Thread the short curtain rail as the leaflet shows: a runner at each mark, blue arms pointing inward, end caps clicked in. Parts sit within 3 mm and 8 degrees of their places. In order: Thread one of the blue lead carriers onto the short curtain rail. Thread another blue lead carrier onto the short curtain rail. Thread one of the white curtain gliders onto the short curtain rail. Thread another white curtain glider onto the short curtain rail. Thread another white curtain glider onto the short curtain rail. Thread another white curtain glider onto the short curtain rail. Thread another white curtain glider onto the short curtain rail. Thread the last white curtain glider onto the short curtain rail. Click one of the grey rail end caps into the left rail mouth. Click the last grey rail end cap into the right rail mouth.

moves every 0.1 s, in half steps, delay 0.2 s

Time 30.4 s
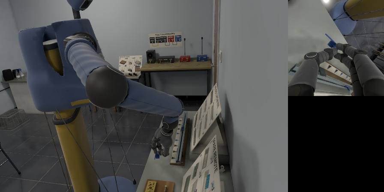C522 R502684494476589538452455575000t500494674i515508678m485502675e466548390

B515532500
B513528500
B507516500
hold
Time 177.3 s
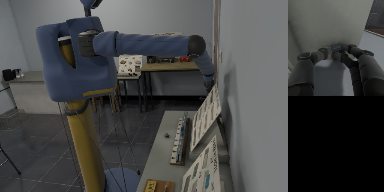C522 R616696611517598506528489595011t500479675i515523678m485501674e558549527

hold
Rm500493496
R494490502498496501500
R491476504497488499500
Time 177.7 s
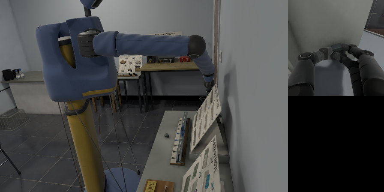C522 R616695611518598506528489595009t500480674i515523678m485500674e558549527

R482464509493472498500
R471462513487450501500
R460468520481432501500i500473489m500494497e505476524
R454478520479422502500
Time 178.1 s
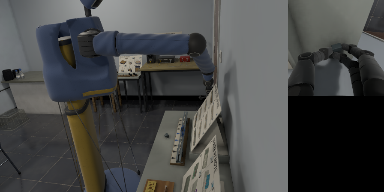C522 R614692612517598506518491598009t500480674i515524678m485500674e559546527

R452488521480420504500
R457488521481420505500
R452494521481422505500
R448494520483422507500
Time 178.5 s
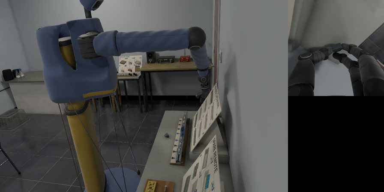C522 R606687616515599501466504594009t500480674i515524678m485500674e560539533

R446494521483420507500
R444496522483420507500
R442496522486420508500i500472489m500495498e501562487
R437498525487420510500e502564484
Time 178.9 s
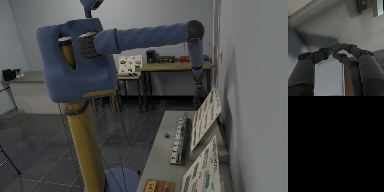C522 R595687619512599497420512558009t500480674i515524678m485500674e560531543

R437504514487422510500
R435498525486420508500
R428500526486420508500e502510532
R428498526487420510500
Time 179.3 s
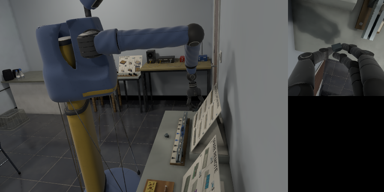C522 R583687624510599493401510503009t500481674i515524678m485500674e561536545

R430502519487420511500
R434498519490420513500e501514525
R436498516490422513500i500471488m500496499e500512522
R440500512490422513500e501510523
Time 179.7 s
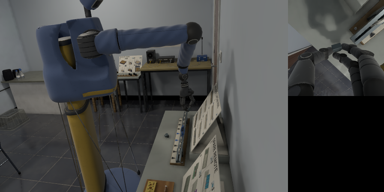C522 R568687628509599489416502446009t500481674i515524678m485500674e560534553

R445498513491420514500
R448500510491420514500e499510520
R455494507492420514500e498496522
R456498502491422516500e499504515
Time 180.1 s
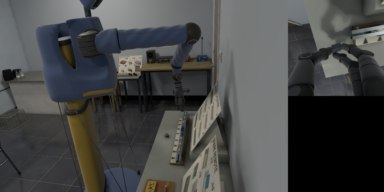C522 R556688630507599486459490409009t500480674i515524678m485499675e560536558

R460496501492422518500e500514506
R461498498494420517500
R466498496496420517500
R466506496496424517500i500471487m500498499e500502511
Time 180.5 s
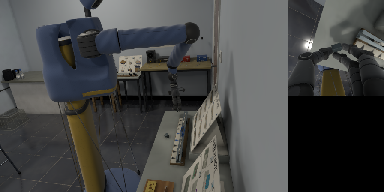C522 R547687631504599484517483403009t500480674i515524678m485499675e560537562

R467512498496430517500
R471520498497442514500
R480524499497458510500
R489524500498476505500e500540494
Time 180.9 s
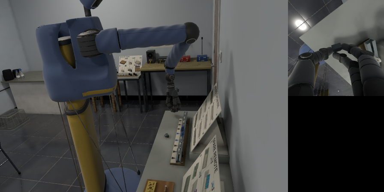C522 R540688630502598483567486427009t500480674i515524678m485500675e560536564

R494520502499490503500e501536487
R496516500e501524491
R498510501e500514496
R499502503e500520489
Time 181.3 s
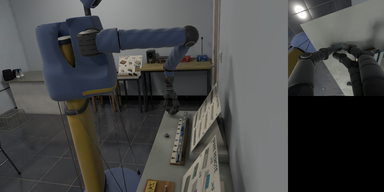C522 R537694630501598482582489444009t500480674i515524678m485500675e559541565

Re501528480
R498504501e501528480
Ri500470487m500499500e501520485
hold
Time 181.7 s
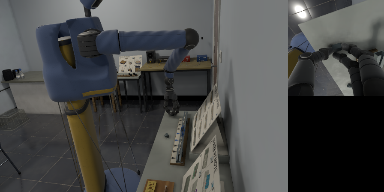C522 R537695629500598481582489443009t500480674i515524678m485500675e559545564

hold
hold
Rt500511496i500484495
R498500501500498500500t500500499i500499500m500499500
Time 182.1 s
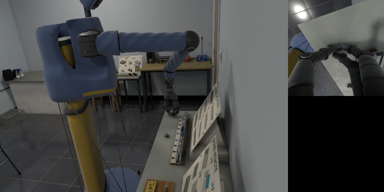C522 R537696629501598482582489443009t500480675i515523678m485500675e559547562

Rt500499500i500501500m500502500
R498500501500500500500t500498500i500503500m500504500
Rt500497500i500503500m500505500
Rt500491501i500507500m500515502
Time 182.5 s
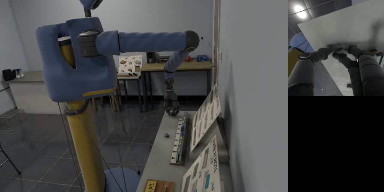C522 R537696629501598482582489444011t500478675i515525678m485499675e560547562

Rt500484502i500511500m500527503
Rt500481502i500508500m500525503
Rt500481502i500502500m500518502
Rt500484502i500497500
